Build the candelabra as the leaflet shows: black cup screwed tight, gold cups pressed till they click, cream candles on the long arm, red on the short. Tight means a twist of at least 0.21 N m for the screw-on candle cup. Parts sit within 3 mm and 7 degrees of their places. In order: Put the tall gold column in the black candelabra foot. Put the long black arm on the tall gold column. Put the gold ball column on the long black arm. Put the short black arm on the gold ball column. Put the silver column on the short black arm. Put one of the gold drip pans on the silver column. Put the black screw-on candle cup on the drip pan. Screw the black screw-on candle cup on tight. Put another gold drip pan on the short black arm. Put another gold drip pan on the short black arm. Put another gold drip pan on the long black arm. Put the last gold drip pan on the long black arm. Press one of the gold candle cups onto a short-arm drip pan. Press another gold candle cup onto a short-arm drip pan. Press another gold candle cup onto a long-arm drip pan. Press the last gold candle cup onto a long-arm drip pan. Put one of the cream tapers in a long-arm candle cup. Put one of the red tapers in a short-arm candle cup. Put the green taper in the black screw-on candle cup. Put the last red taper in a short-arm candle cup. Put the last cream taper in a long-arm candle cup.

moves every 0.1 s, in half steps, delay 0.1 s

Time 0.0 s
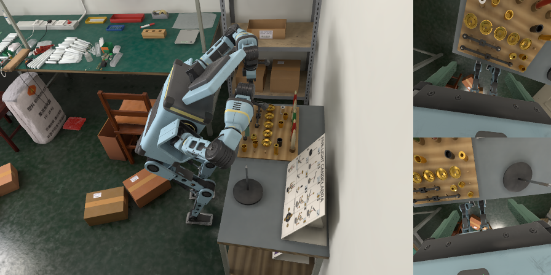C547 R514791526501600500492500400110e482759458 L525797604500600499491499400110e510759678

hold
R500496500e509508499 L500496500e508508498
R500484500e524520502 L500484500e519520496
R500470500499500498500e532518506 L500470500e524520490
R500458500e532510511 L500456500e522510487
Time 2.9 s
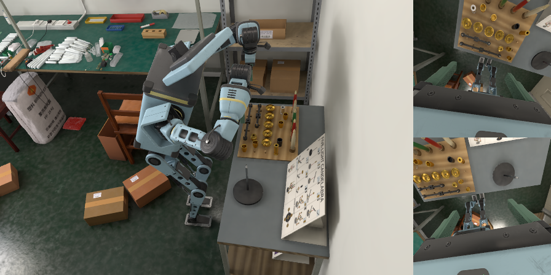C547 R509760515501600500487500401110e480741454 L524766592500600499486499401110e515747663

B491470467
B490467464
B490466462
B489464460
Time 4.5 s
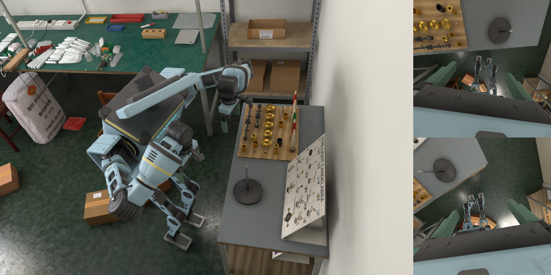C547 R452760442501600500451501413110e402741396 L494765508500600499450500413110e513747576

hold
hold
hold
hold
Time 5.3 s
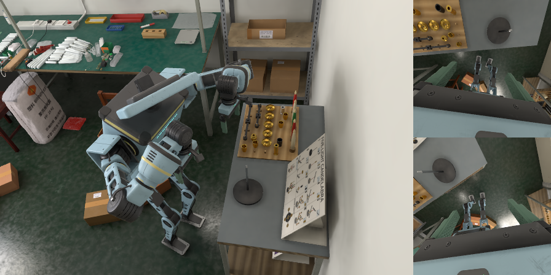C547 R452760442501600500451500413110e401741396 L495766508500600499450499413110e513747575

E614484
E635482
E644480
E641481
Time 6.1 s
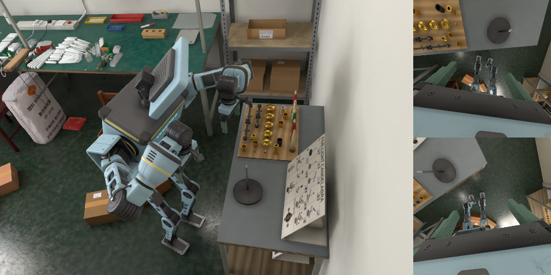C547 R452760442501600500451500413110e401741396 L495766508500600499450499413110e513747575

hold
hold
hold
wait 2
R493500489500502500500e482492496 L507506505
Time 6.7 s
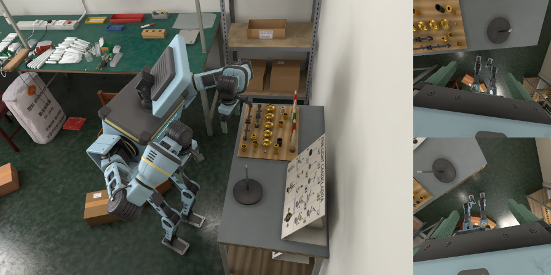C547 R452760442501600500451500413110e401741395 L495766508500600499450499413110e513747575

R485500476500504500500e461486491 L514514512e499498522
R474500456500512500500e439482486 L528534520e498494544
R467500443500516500500e426484484 L539554527500500498460e496496560
R473500450500512500500e435486489 L548570533497500494460e494506574
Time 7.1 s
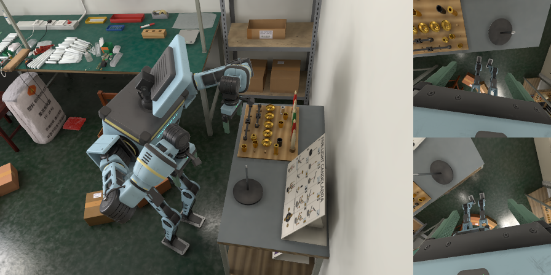C547 R449760437501600500448500415110e393738394 L498769510500600499450499413110e513746580

R482500467500506500500e456488494 L556578536491502489460e496518574
R492498485500502500500e480492499 L559582538488504484460
L560582536487504478473
R500500500 L558582534485504476500
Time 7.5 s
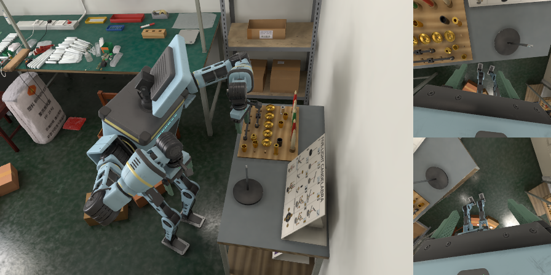C547 R445760429501600500443500418110e383736392 L508783517506600495450499414066e512751596

L558580534483504474500
L558580534483504474500
L558580534484504472500
L558580534482504471500
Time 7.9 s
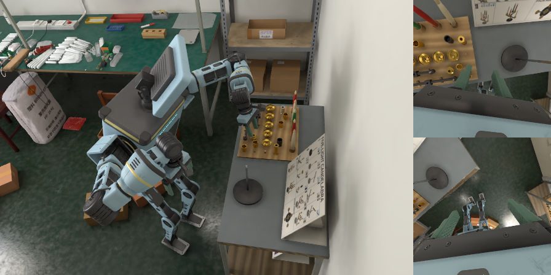C547 R444760429501600500443500418110e383736392 L522803525526595482446499416046e508762612

L558580534481504473500
L556580534483502474500
L554580534485502476500
L553576527489502480500
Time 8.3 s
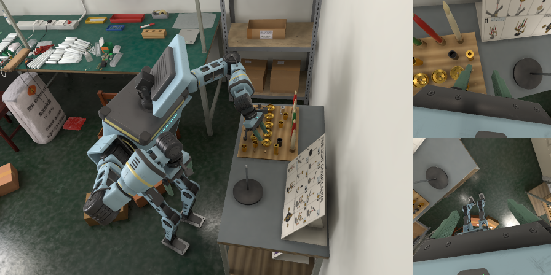C547 R444760429501600500443500418110e383736392 L535821532544585470444499417046e500771626

L548568519490502484500
L535552509493502489500
L520534501
L508514497
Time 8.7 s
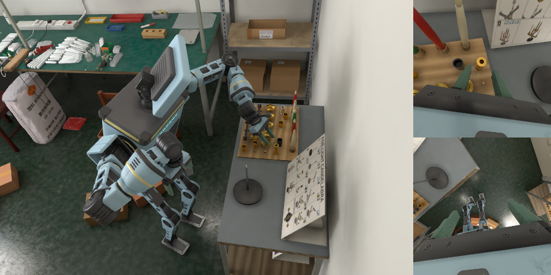C547 R445760429501600500443500418110e383736392 L544834537552577463443500418046e497776630

hold
hold
hold
hold
L506510497
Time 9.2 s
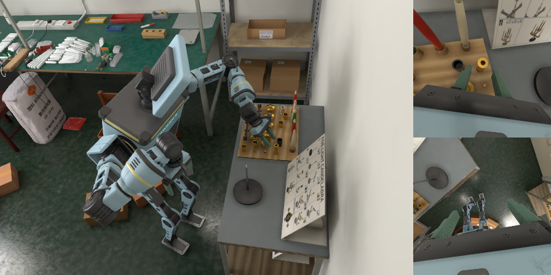C547 R445760429501600500443500418110e383736392 L546837536553576463442500418046e497777629

L513522492498500500500
L518536488
L522544485
L522544485
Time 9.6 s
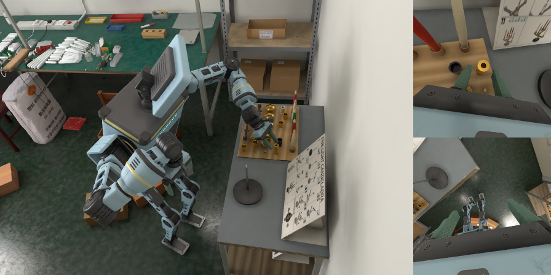C547 R444760429501600500443500418110e383736392 L549843534553576462442499418046e498779627

L518538486
L512530489
L509520495
L505510497
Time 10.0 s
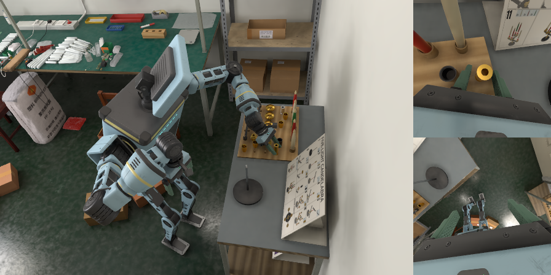C547 R445760429501600500443500418110e383736392 L553850532553576462442499418046e501783622

hold
L500500500
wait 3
L500500500500500500469
hold
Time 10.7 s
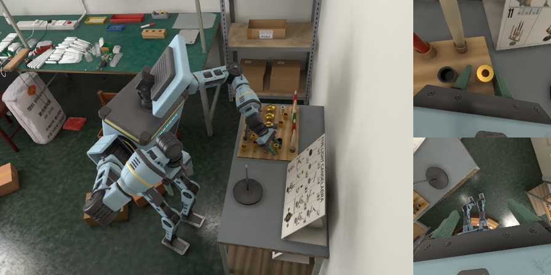C547 R445760429501600500443500418110e383736392 L553851532553576462442499418046e501783621

hold
hold
hold
hold
L500492500
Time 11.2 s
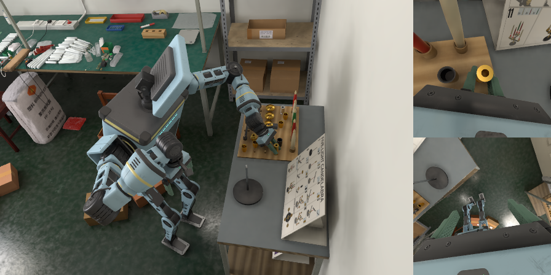C547 R445760429501600500443500418110e383736392 L553851532553576462442499418024e501783621

L500480500
L500466500
L498456500500502500500e501474506
L497446495500504500500
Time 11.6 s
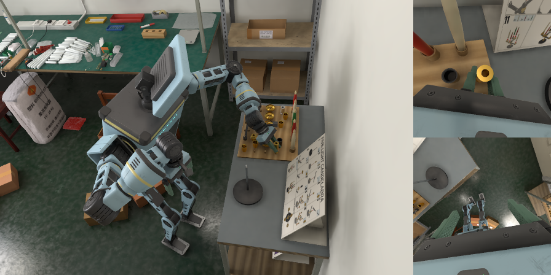C547 R445760429501600500443500418110e383736392 L553846532553576462442499418024e501782622

L493438489500508500500
L483428475500512500500
L471420460500516500500
L459420446500520500500
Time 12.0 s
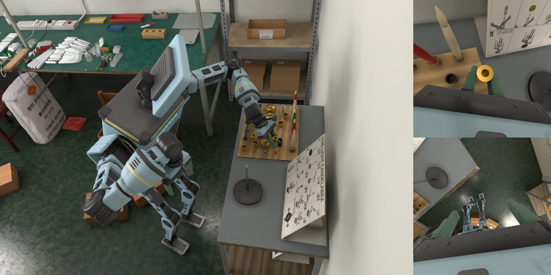C547 R445760429501600500443500418110e383736392 L550832528550576458437499423024e501776624

L450426435500522500500
L445436428500522500500
L444442424500524500500
L444446422500524500500e527478449
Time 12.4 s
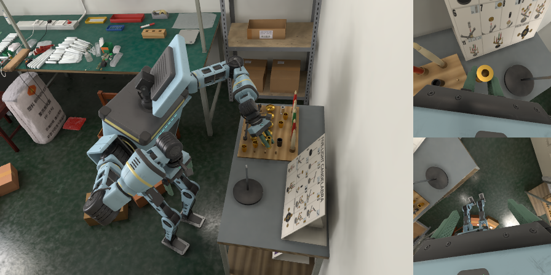C547 R445760429501600500443500418110e383736392 L539816514543576451425500434024e505772619

L444444420500524500500
L442446421500524500500
L440448421500524502500
L440448421500522502500
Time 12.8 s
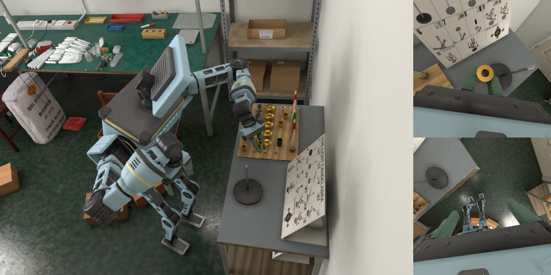C547 R445760429501600500443500418110e383736392 L528806499535576445415500447024e510767606

L442448421500522500500
L446452426498518500500e512472427
L449460432498514500500e509474435
L461472446500510500500e505480446
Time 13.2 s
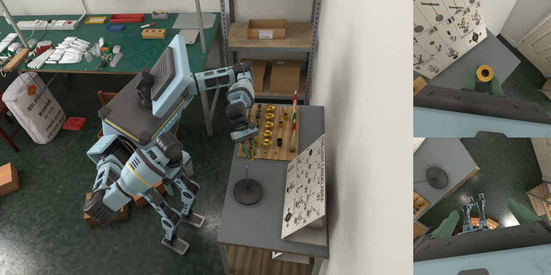C547 R445760429501600500443500418110e383736392 L514794480525576440408500462024e514762591

L474488466500508500500
L486500482
L493516493
L498516498
